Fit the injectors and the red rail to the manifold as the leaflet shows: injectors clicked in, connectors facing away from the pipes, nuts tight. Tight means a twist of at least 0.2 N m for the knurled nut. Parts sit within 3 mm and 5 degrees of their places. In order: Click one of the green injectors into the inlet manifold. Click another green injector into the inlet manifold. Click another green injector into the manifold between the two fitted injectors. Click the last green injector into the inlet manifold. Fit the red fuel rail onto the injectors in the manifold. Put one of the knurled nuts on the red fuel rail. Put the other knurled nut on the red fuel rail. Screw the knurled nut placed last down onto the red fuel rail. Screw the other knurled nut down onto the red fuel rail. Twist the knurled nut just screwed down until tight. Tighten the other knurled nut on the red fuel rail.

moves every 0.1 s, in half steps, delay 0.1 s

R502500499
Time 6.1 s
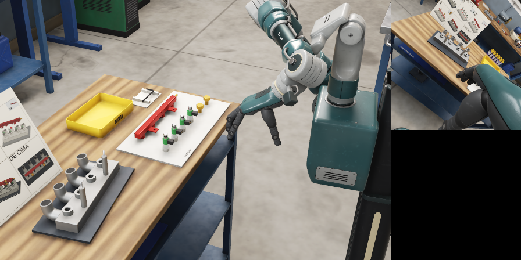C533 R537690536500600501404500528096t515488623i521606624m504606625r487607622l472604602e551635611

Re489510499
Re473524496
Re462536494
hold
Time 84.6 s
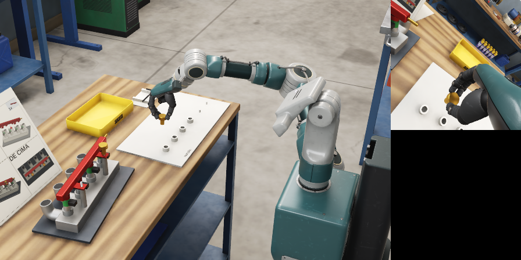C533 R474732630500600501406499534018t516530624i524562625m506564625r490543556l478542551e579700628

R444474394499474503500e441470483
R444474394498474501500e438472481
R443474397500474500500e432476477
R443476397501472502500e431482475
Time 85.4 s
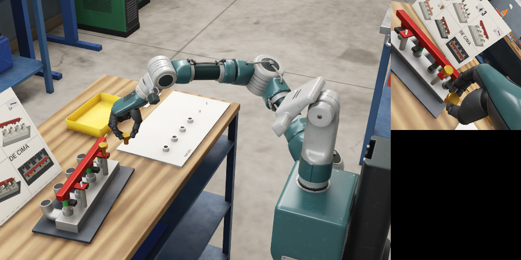C533 R451723587499600501400499495018t515530624i524562625m506564625r490543556l478542551e551689618

R444476396499474503500
R444476396501472502500
R444476396501472502500
R445478398500474500500e428496432
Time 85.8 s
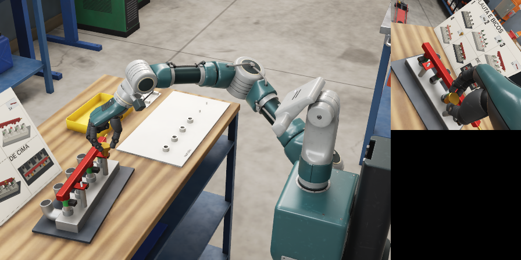C533 R437718564499600501404499473018t515530624i524562625m506564625r490543556l478542551e532686604

R450496407500476500500e436502435
R458514420501480502500
R475530452499488503500
R491534480
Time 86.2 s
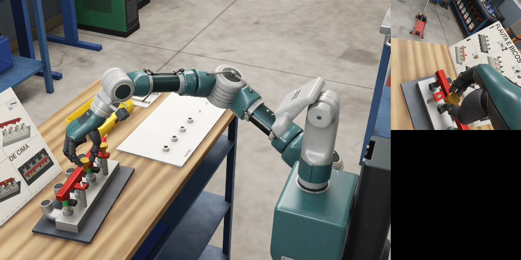C533 R428717547499600501409499459018t515530624i524562625m506564625r490543556l478542551e522687595

R501524497
hold
hold
hold
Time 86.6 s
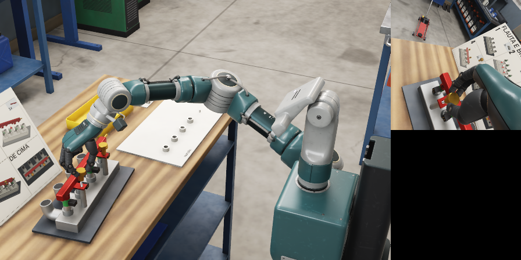C533 R427722545498600500409498458018t515530624i524562625m506564625r490543556l478542551e521689595

R499504498501500497500
R499512498
R498516496501498497500
R501516497
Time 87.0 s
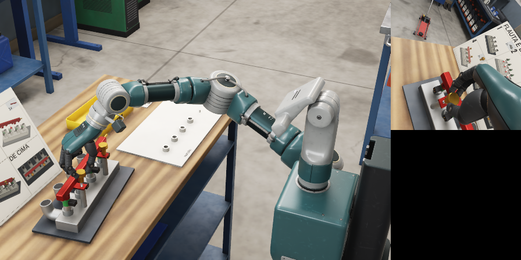C533 R427724545499600500409499458018t515530624i524562625m506564625r490543556l478542551e520690594

R501514497
R501514497500506500500
R501508497500534500500e506478495
R503504496502564499500m500484493e509452481
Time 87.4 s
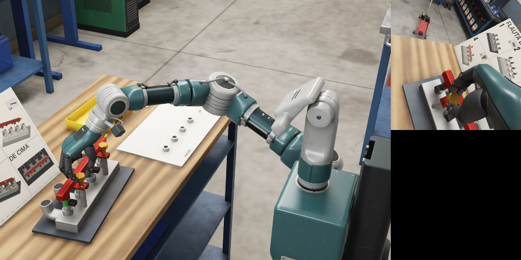C533 R426727545500600500408500460017t514530624i524562625m506564625r490543556l478542551e520691594

R503502496502582499500
R503502496500586500500
R503502496500586500500e489456443
R503502496500584500500
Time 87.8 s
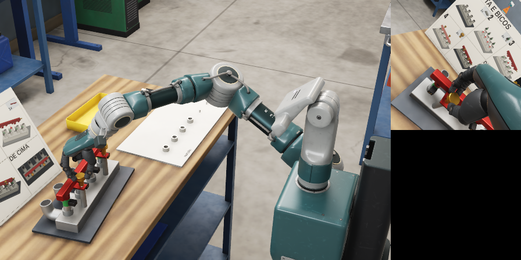C533 R426727545500600500403500523017t513531624i524562625m506565626r490543556l478542551e520679586

R503502496500584500500
R504502498500586500500e471486419
R505502497500586500500t505524491m499483492
R505502497502580499500e458530429
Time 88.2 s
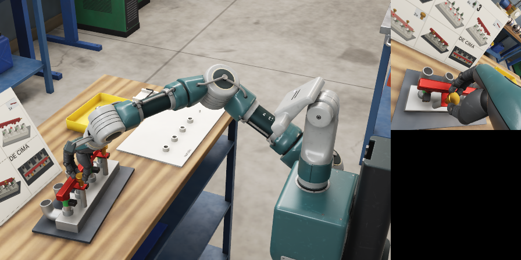C533 R426727545500600500432500573018t514531624i524562625m506565626r490543556l478542551e515675571

R507502497502552499500
hold
R507502497
R505502497499502498500
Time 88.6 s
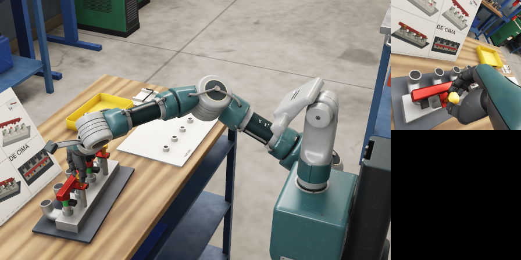C533 R426727545499600501450499587017t516531624i524563625m506564625r490543556l478542551e512679566

hold
hold
Rt500518494i497488496m500488494e495510503
R505500496t500506498i499496499m500496498
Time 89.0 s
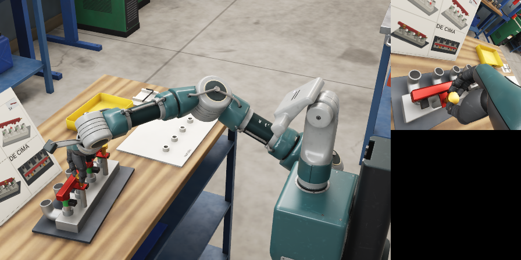C533 R426727545500600500451500587018t517531624i524563625m506564625r490543556l478542551e511679566

Rt500499500i500501500m500501500
Rt500499500m500501500
R505500497t500498500i500501500m500501500
R504496498t500497500i500501500m500501500
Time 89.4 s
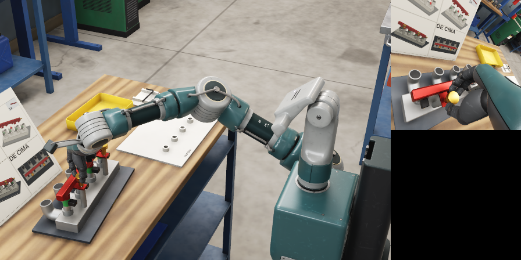C533 R426727545500600500451500587022t517529624i525566625m506567625r490543556l478542551e511680566

R504482498t500494500i500505499m500505499r500499501l500499501e496510500
R504468498503498501500t499491500i499510499m500509499r500499502l501497503e495512504
R506468504503486505500t499492501i499510500m500507500r500498506l500499504e505508531
R507476510506470513500i499505501r500499504l500499503
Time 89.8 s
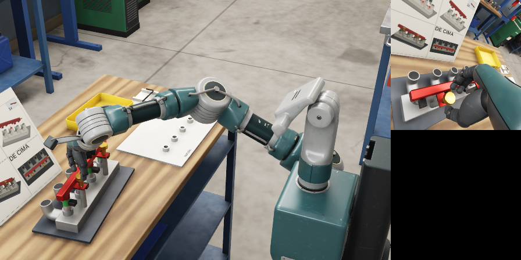C533 R426722545499600501448498585039t516521624i524575625m506575625r490541558l478539553e511681568

R509488514508458518500i500500501l500500506
R510494513509452520500i500498500r500498503l501499504
R510498513508450521500r500498503l501500504
R510500513508448521500r500499503
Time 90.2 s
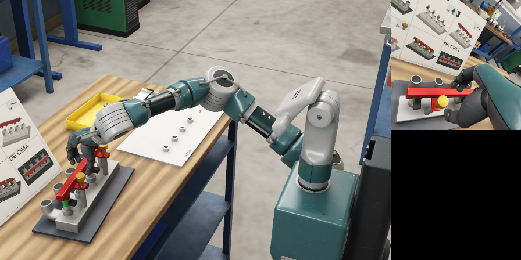C533 R427720548486599504427487567042t516519625i524575626m506575625r490540562l478539558e517679580

R510504513508448523500r500500502e547514577
R510504513510450522500
R510502511508458518500r500501501
R509500509506468513500r500501501
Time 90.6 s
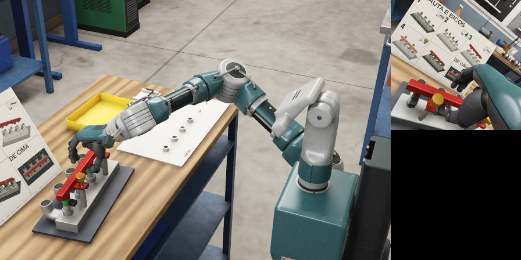C533 R429721551470595503411471536041t516519625i524575625m506575625r490539565l479539559e526682596

R504500503503482507500r500501501
R502500499
hold
R501500497
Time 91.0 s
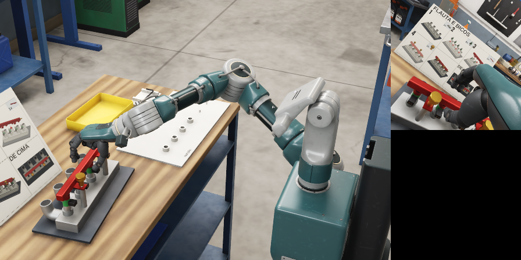C533 R429721552466594501409467525041t516519625i524575625m506575625r490540566l479539559e530685602

hold
hold
hold
R500500500
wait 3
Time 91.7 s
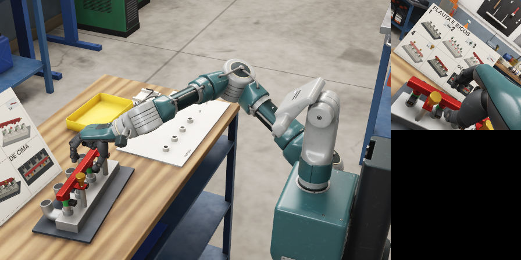C533 R429721552466594501409467526041t516519625i524575625m506575625r490540566l479539559e530685602

Ri500501500
Rt515506500i500511500m500504501r500500502
Rt540526493i502532496m500521503r499500517l500499506
Rt551547478i502553483m500547498r496526548l496507529
Rt536562462i502550477m499561485r493578546l487541544
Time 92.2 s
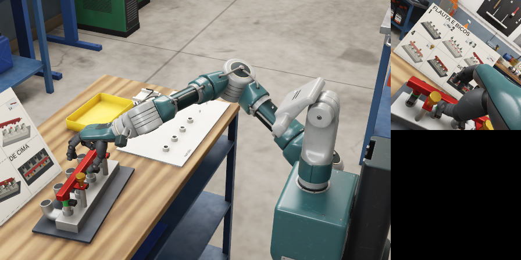C533 R429721552466594501409467526047t555541619i526607621m506599629r489541588l481539570e530685602

Rt502563455m498548480r493598515l480577522
Rm498525484r496577484l482571499
Rt489517487i500507493m499511491r500525487l495543483
Rt497500501i497495506m499499501r500503497l500513490
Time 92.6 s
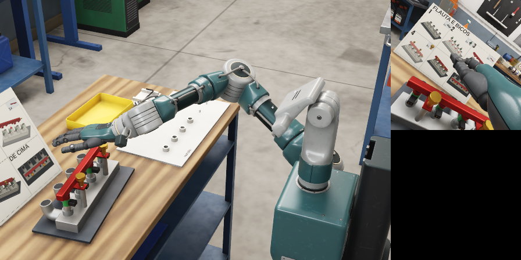C533 R429721552466594501409467526026t561601575i527638603m504646609r483638604l459614594e530685602

Rt497485511i491464523m499462517r501479512l502496503
Rt488472514i491430528m500413505r504432510l507459515
Rt476460508i495423515m502407468r507408476l515426497
Rt468459496i499444501m503440450r506429451l515431467
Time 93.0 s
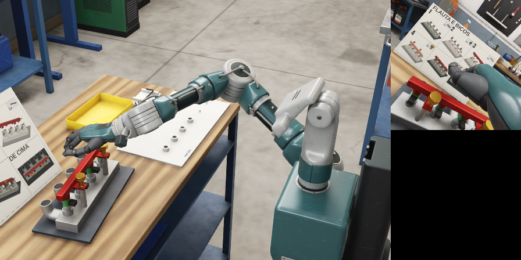C533 R429721552466594501409467526000t551582588i517590628m504582623r485590619l465594603e530685602

Rr503472454l505462458
Rt487485493i500492498m501497486l504491473
Rt493493497i500497499m500499496r500500493l504500491
R500502496t497498497i500497499l502500497
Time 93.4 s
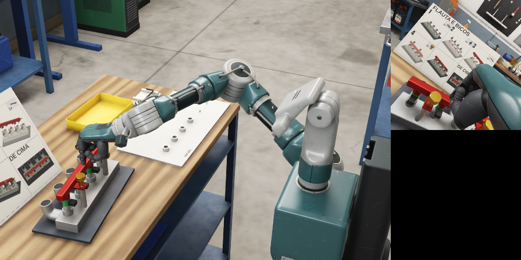C533 R429721552466594501409467526000t523546583i517550625m506544575r490540567l476538561e530685602

R502516495t498498499
R502530495498500501500t499499498
R502534495
R502530495
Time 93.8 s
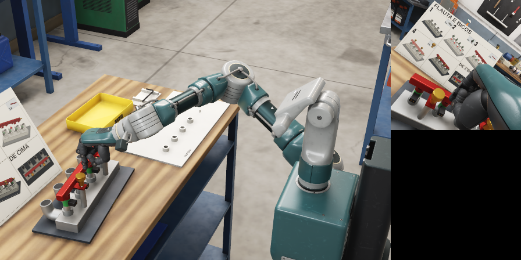C533 R429726552466594500409467526000t521544581i517547624m506544574r490540566l478539560e530687603

R502518495i500501500
hold
hold
Ri500502501
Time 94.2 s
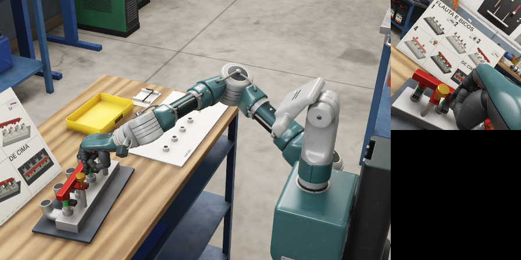C533 R429728552465594500409467526000t521543580i518545624m506544574r490540566l478539560e529688603

R503500496i500502501
R507500492e501492497
R512500483
R508500474
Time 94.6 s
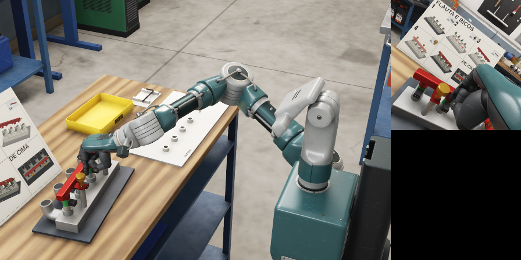C533 R430729550466594500409467526000t521544580i518547624m506544574r490540566l478539560e529687603

R501500473
R496500482
Ri499502501
hold
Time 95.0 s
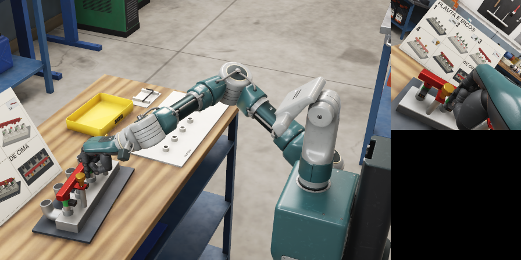C533 R431729548466594500409467527000t521544580i518546624m506544574r490540566l478539560e528687601

R499498489
hold
R500498480
R497498470
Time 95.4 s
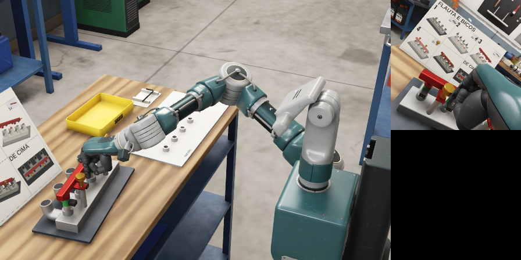C533 R431729548466594500409467526000t521543580i518545623m506544574r490540566l478539560e528687601

R491498467
R486500475
R492500488i499505502
Ri499506502
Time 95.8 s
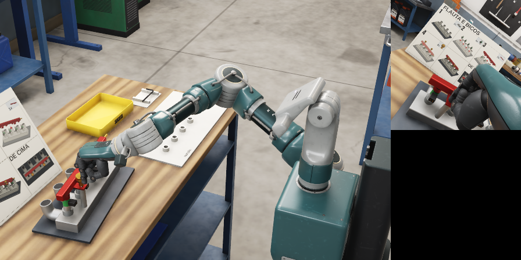C533 R429729542466594500409467526000t521543581i518545623m506544574r490540566l478539560e525687598

Ri499507502
Ri499508502
R498498501i499507502
R489500496i499506502
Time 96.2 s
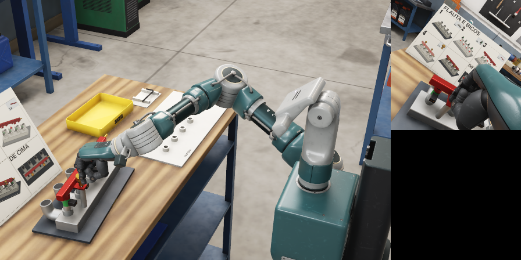C533 R429729542466594500409467526000t521544580i518546623m506544574r490540566l478539560e525687598

R477500493i498507503
R471500494i498508503
R471498500
R486498513e499500498
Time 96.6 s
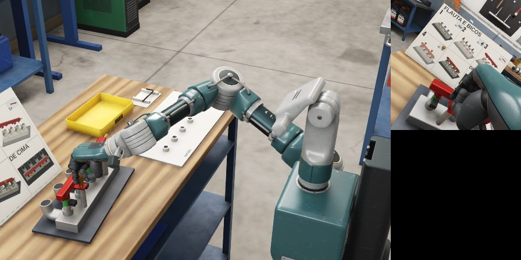C533 R424729541466594500409467526000t521544580i516552626m506544574r490540566l478539560e523687595

R505498524500500500500i501496499
R521498535i501495499
R530500535i501496499
R540500528i500494498
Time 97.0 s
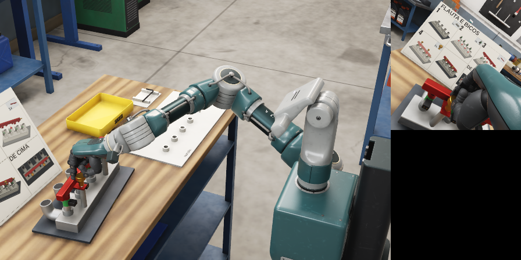C533 R425729546466594500409467526000t521544580i516558627m506544574r490540566l478539560e524688598

R543498511i501491498
R525498486i501491498
R499500470i501494498
R481502460i500498499e473494471
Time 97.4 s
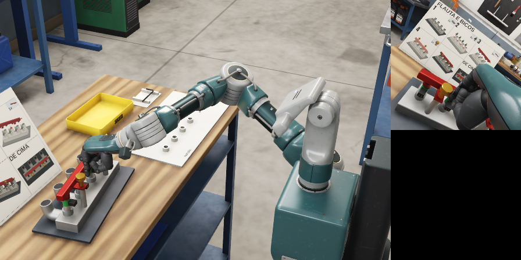C533 R431728548466594500409467527000t521544580i518545624m506544574r490540566l478539560e528688601

R472502454e470494465
R461502463t500501500i499504502
R460502486i499505502
R483500510i499503501
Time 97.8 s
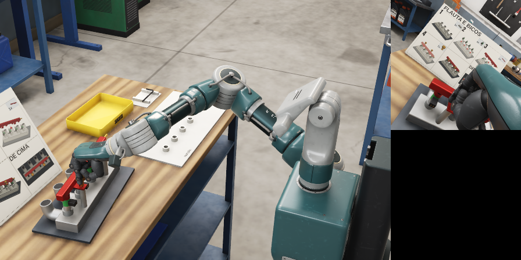C533 R425729541466594500409467526000t521543581i518544623m506544574r490540566l478539560e523687596

R505498524i499504501
R522496534i500503501
R530498541i500499500
R540498539i500498499
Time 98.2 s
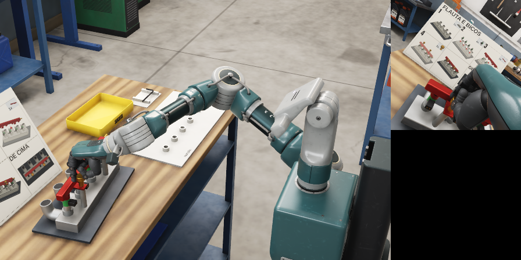C533 R424729545466594499409467525000t521544581i517557627m506544574r490540566l478539560e524688597

R544498519i500491498
R526498485i501493498e505492502
R500500467i501497499e487490482
R480502457i500498499
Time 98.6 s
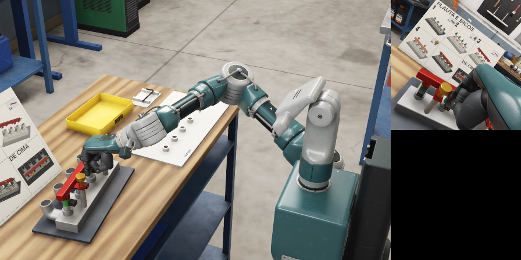C533 R431728548466594500409467527000t521544581i518546624m506544574r490540566l478539560e528687601

R471502456
R461502465i499507503
R462502485i498510504
R482500508i499508503
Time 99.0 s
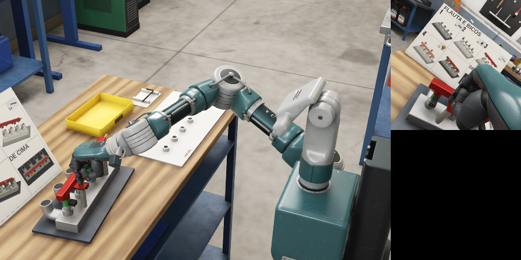C533 R425729541466594500409467526000t521544581i518545624m506544574r490540566l478539560e523687596

R505498524i500502501
R521496535i500499500
R530498537i500498500e530498532
R539500531i500492498
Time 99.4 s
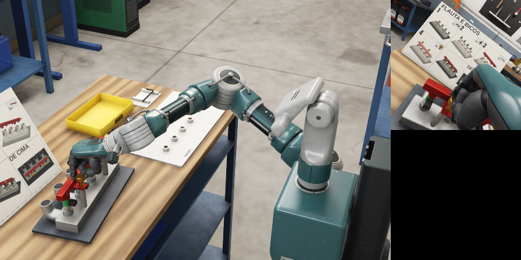C533 R424729546466594500409467526000t521544581i516557627m506544574r490540566l478539560e524688598

R543498513i501488497
R526498485i502488497
R501498469i501495498
R479502459i500501500
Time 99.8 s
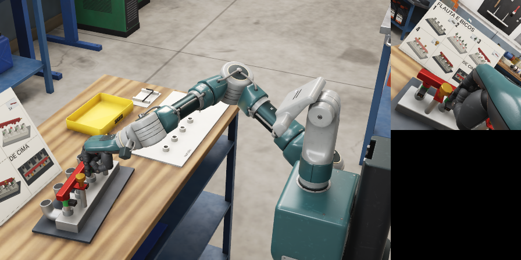C533 R431728548465594500409467526000t521544581i518545624m506544574r490540566l478539560e529687602

R471502461i500502501
R465500468i499507503
R465502486i498508504
R480500509i499506502e496500495
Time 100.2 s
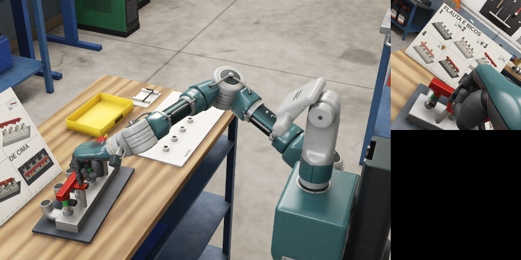C533 R425728541466594500409467526000t521544581i518545623m506544574r490540566l478539560e523687596

R503498525
R521496535
R530500537i500499500
R539498532i500495499
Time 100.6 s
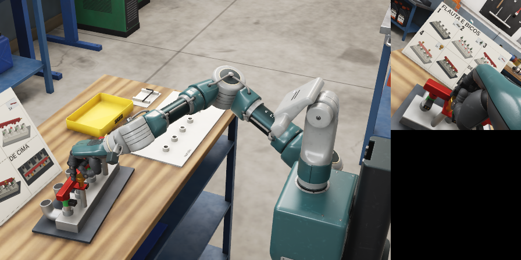C533 R424729546466594500409467526000t521544581i516557627m506544574r490540566l478539560e524688597

R543498515
R525498486i501491498
R501500469i501494498
R480502458i500498499e474492468
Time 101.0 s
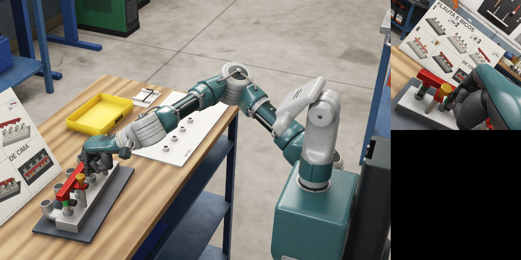C533 R431728548466594500409467526000t521544581i517548625m506544574r490540566l478539560e529688603

R470502455
R462502462i499508503
R464502484i498511505
R483500510i499507503
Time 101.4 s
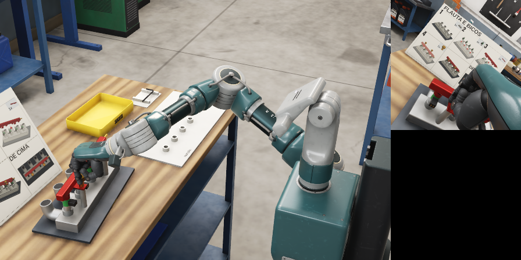C533 R425729541466594500409467526000t521544581i518546624m506544574r490540566l478539560e523687596

R506498526i500501501
R526498547
R538500557i500497499
R535500546i501490497e534500535
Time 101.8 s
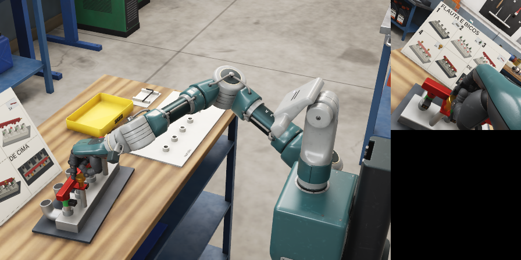C533 R426729550466594500409467526000t521544581i517555627m506544574r490540566l478539560e527688601

Ri501490497
Ri500498499
R497500495
R501500497
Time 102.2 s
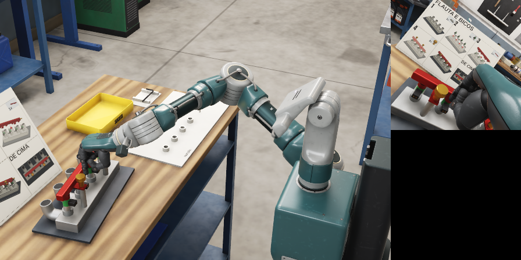C533 R429729552466594500409467526000t521544581i517547624m506544574r490540566l478539560e529688603

R509498491i500499500
R512498479502500499500
R507498468i500499500
R497498460i500501500
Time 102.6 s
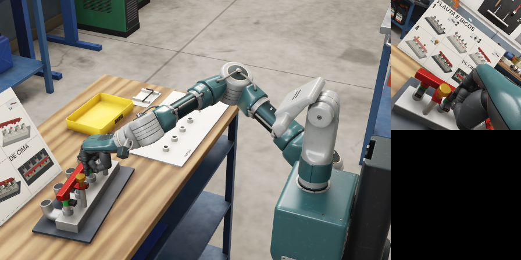C533 R430729549466594500409467526000t521544581i518546624m506544574r490540566l478539560e528687602

R483498459
R470498450i500503501
R460498462i499505502
R460500486i499507503
